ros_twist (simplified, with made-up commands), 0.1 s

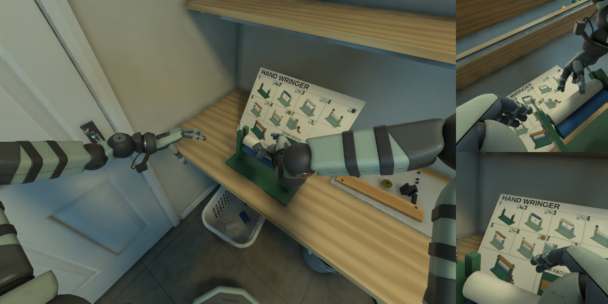R 567 -81 167, 54 47 -70, 78 -59 21, 81, tips 13 -10 103, 20 89 104, 6 89 106, -9 34 56. L 522 154 175, 11 -66 -74, -56 57 -60, 81, tips 13 10 103, 18 -89 104, 3 -89 105, -11 -90 102. Base. Camera 134 8 606, 67 6 -74, 9 -100 0

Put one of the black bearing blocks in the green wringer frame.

right_twist: {linear: {x: 0.018, y: -0.084, z: 0.006}, angular: {x: -0.32, y: 0.51, z: -0.10}}
right_gripper: {position: 0.080}
right_thumb: {thumb_x: 0.000, thumb_y: 0.083, thumb_z: 0.002}
right_index: {index_x: -0.001, index_y: -0.061, index_z: 0.006}
right_middle: {middle_x: -0.001, middle_y: -0.032, middle_z: -0.010}
right_ring: {ring_x: 0.000, ring_y: 0.000, ring_z: 0.000}
left_twist: {linear: {x: 0.000, y: 0.000, z: 0.000}, angular: {x: 0.00, y: 0.00, z: 0.00}}
left_gripper: {position: 0.081}
left_thumb: {thumb_x: 0.000, thumb_y: 0.000, thumb_z: 0.000}
left_index: {index_x: 0.000, index_y: 0.000, index_z: 0.000}
left_middle: {middle_x: 0.000, middle_y: 0.000, middle_z: 0.000}
left_ring: {ring_x: 0.000, ring_y: 0.000, ring_z: 0.000}
cmd_vel: {linear: {x: 0.000, y: 0.000}, angular: {z: 0.00}}
